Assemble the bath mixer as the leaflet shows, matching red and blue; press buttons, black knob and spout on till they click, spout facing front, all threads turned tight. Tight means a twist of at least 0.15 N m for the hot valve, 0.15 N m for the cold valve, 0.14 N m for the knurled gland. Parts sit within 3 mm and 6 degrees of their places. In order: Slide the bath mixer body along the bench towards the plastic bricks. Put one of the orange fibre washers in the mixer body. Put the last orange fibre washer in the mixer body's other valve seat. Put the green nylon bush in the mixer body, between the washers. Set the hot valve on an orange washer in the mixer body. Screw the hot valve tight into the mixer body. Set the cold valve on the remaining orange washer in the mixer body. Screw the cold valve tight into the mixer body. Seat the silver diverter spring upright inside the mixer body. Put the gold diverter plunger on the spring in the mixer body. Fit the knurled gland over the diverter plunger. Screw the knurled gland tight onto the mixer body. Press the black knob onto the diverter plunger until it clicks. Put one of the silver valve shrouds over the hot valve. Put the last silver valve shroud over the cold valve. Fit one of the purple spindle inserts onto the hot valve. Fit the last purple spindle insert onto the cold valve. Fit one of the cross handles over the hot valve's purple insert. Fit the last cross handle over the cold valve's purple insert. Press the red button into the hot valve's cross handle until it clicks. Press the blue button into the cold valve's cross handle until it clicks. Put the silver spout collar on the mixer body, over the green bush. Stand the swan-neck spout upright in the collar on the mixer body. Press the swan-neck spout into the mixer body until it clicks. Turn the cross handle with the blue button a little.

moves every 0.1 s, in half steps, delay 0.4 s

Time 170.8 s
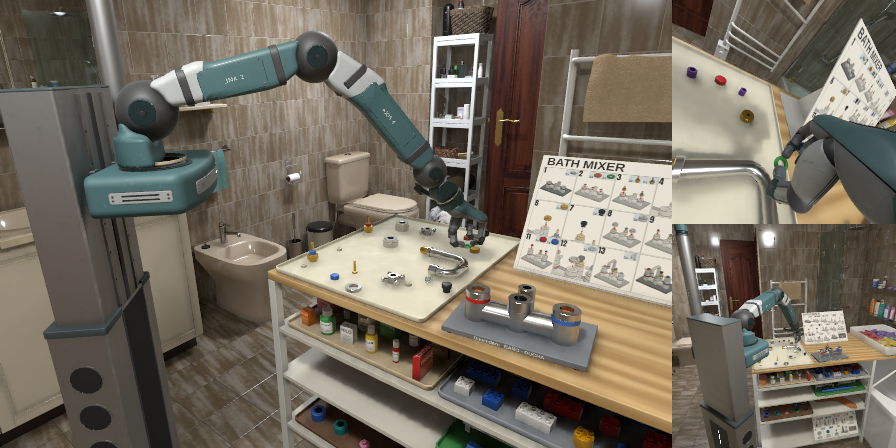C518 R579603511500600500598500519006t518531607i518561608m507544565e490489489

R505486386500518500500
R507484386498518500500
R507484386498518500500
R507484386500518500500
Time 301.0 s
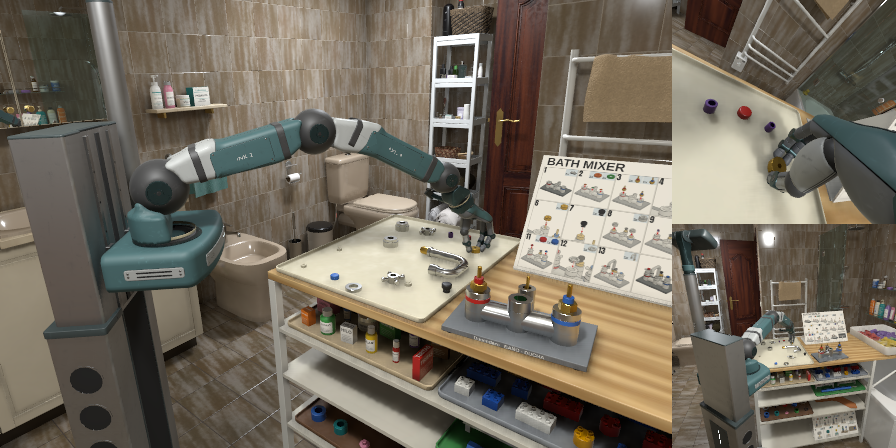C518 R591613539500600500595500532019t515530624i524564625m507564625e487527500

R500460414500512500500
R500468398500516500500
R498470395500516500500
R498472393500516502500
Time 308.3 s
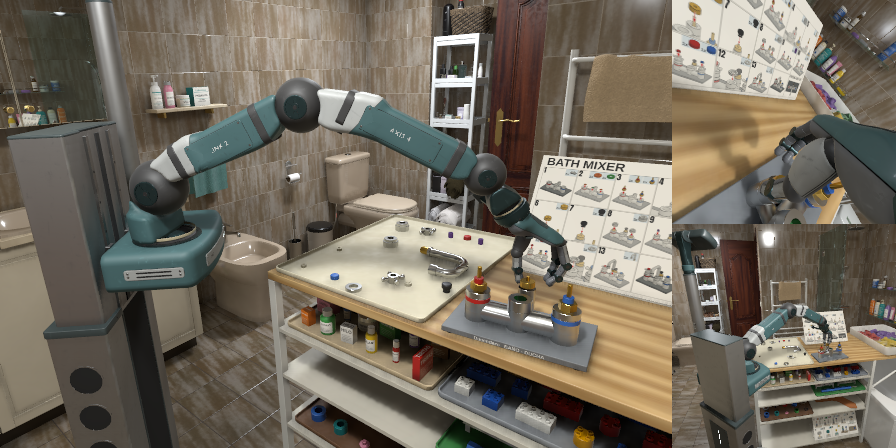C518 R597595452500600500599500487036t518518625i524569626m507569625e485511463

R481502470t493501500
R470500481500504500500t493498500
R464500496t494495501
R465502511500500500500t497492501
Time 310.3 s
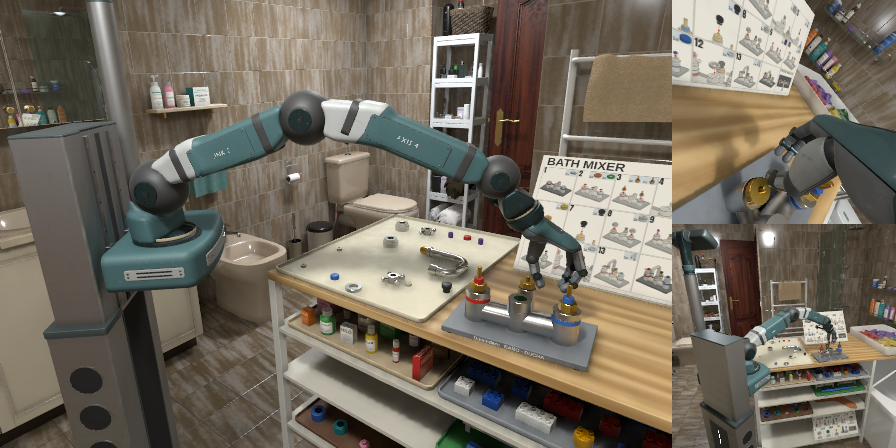C518 R599595444500600500598500483023t517531623i524569626m507569625e487516460

R498500536500494500500t504493501
R515500536500494500500t507496501
R528500525t508500501
R537500510t507504500
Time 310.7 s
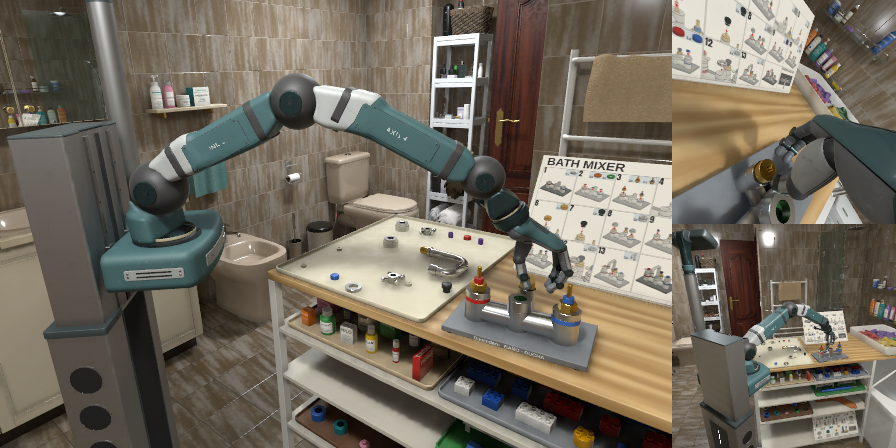C518 R593595446500600500599500483027t509527623i524569626m507569625e483509461

R537500494t505507500
R530500481500502500500t502510499
R517500470500504500500t499510499
R504500464500504498500t495508499
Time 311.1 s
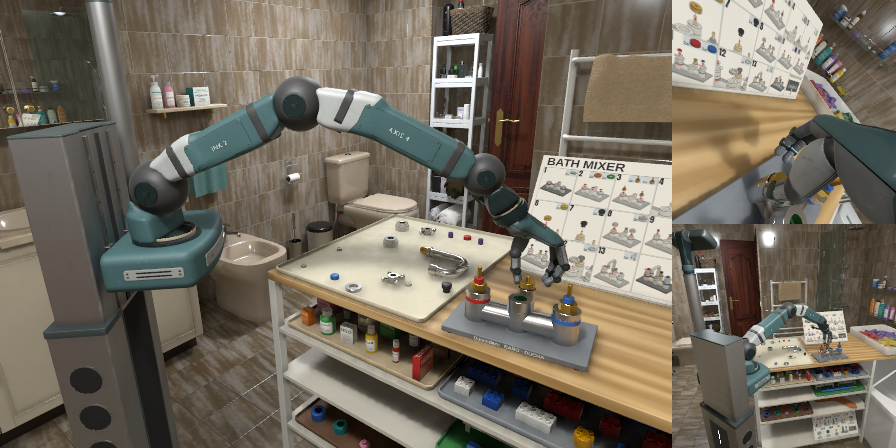C518 R596595452500600500599500486038t515516625i524569626m507569625e484510463

R487500467500504498500t494504499
R474500475500504500500t493500500
R467500491t495497500
R465502505t496495501
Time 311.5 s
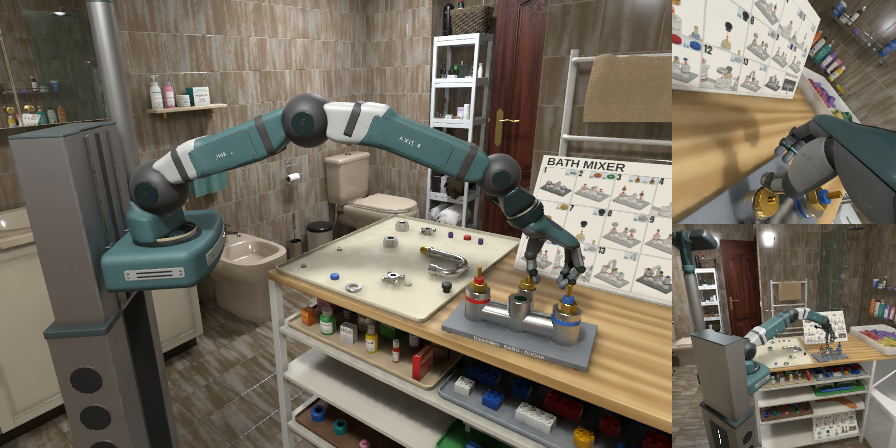C518 R601595448499600500599501484028t522526624i524569626m507569625e488518462

R472498519500498500500t499494501
R483500530500496500500t501492501
R498500536500494500500t503493501
R514500538500494500500t506496501
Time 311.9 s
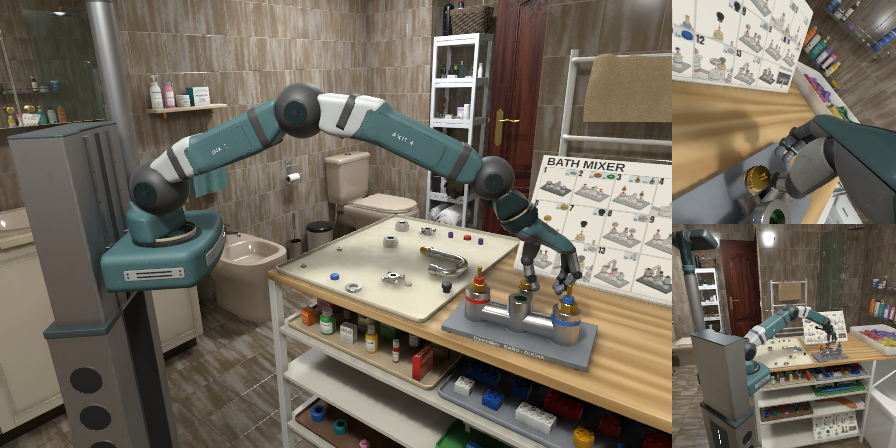C518 R595595444500600500598500482023t513531623i524569626m507569625e485513460

R526500527500496500500t507500501
R535500513500498500500t507504500
R538498498t505507499
R532500481500502500500t502508499
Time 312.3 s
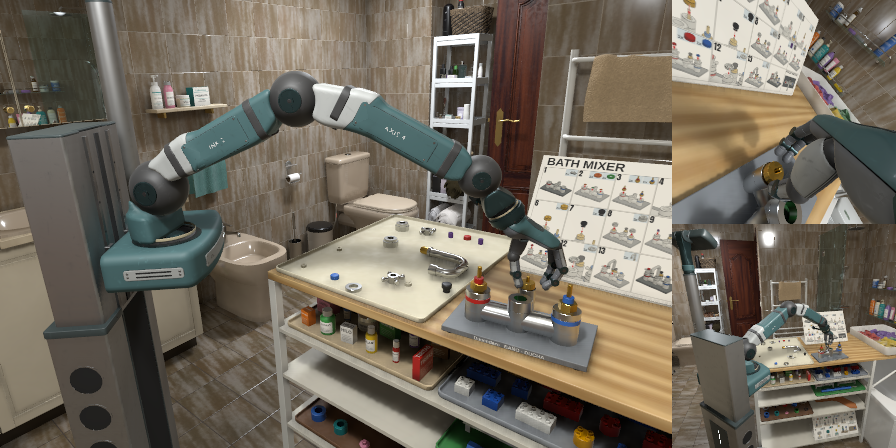C518 R593595449500600500599500485034t509520624i524569626m507569625e483508462

R519500470500504500500t499507499
R506500462500506498500t496505499
R489500465t495502500
R474500473500504500500t494499500
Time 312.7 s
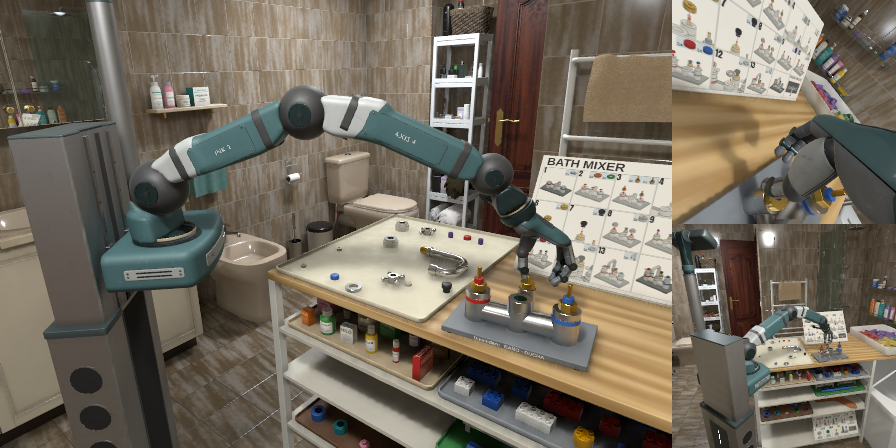C518 R599595451499600500599501486033t519521625i524569626m507569625e486514463

R467500489t496497501
R464500502500500500500t497495501
R470500517500498500500t499494501
R481498530500496500500t501494501
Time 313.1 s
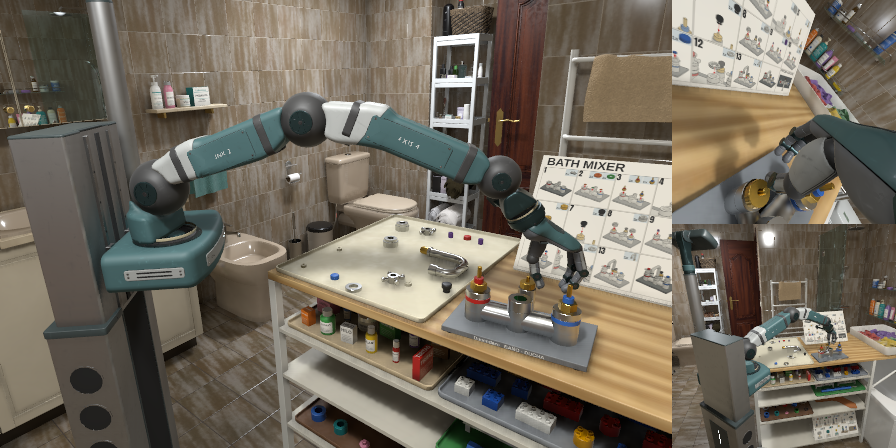C518 R599595444500600500599500483025t517529623i524569626m507569625e487517460

R496500536500494500500
R512500537500494500500t505498501
R515500528t506501500
R511500513500498500500t505504500
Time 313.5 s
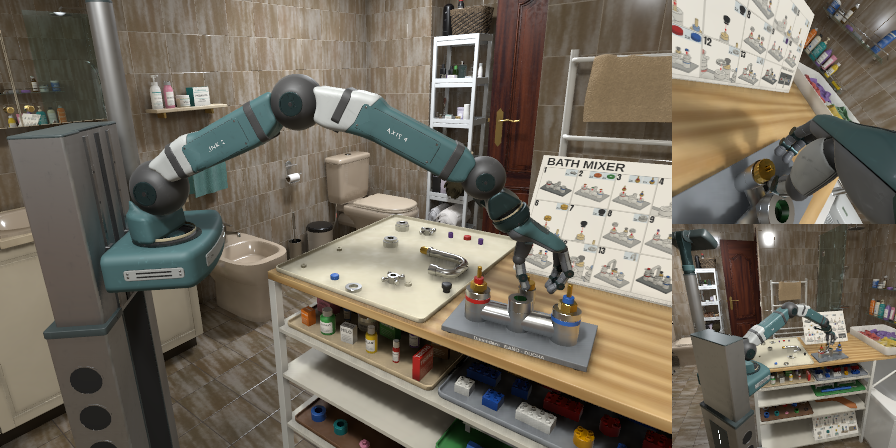C518 R593595445500600500599500483028t510526624i524569626m507569625e483509461

Rt503506499
Rt501505499
Rt500504499
R510500501t499504500
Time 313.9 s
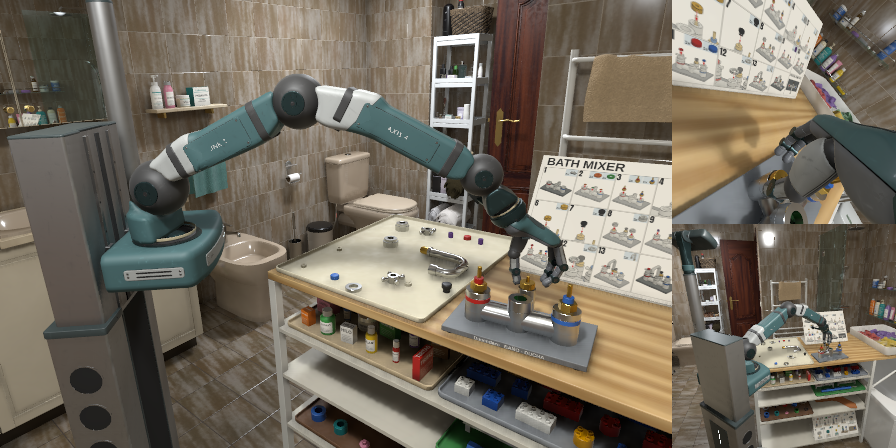C518 R594595452500600500599500486035t515519625i524569626m507569625e484509463

R524498502t499503500
R533500495
R532502481500502500500t498505499
R521502470500504500500t497502499
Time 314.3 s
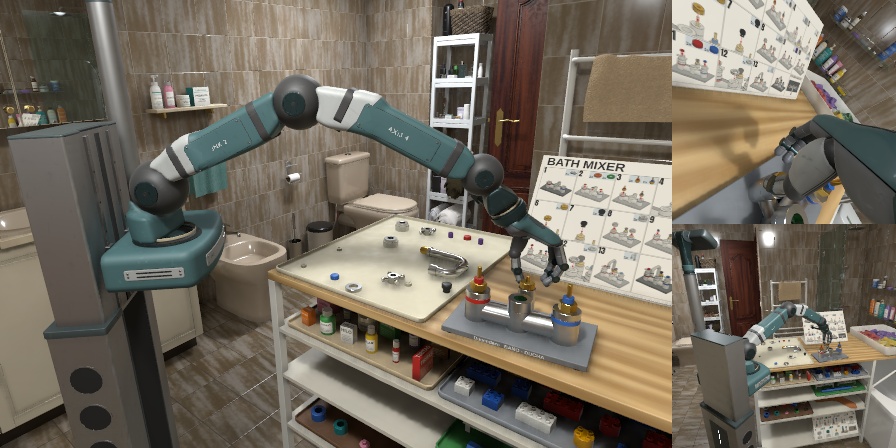C518 R594595452500600500599500487031t517523624i524569626m507569625e484509463

R506500464500506500500
R489500465t498499500
R477500472500504500500t499498501
R467500485t500497501
